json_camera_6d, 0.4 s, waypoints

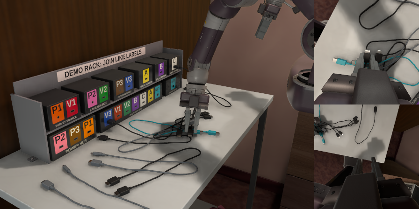R 415 -282 1227, -29 87 40, 20 -36 91, 29. L 116 83 1032, -11 99 7, -98 -12 14, 19. Base. Camera 490, 1 -93 -38
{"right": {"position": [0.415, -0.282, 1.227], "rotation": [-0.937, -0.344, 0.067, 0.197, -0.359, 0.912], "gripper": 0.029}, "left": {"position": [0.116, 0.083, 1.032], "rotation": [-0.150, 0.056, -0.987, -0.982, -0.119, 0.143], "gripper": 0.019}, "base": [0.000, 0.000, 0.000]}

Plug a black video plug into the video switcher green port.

{"right": {"position": [0.415, -0.282, 1.227], "rotation": [-0.937, -0.344, 0.067, 0.197, -0.359, 0.912], "gripper": 0.029}, "left": {"position": [0.107, 0.016, 1.091], "rotation": [-0.525, -0.022, -0.851, -0.819, -0.260, 0.512], "gripper": 0.000}, "base": [0.000, 0.000, 0.000]}
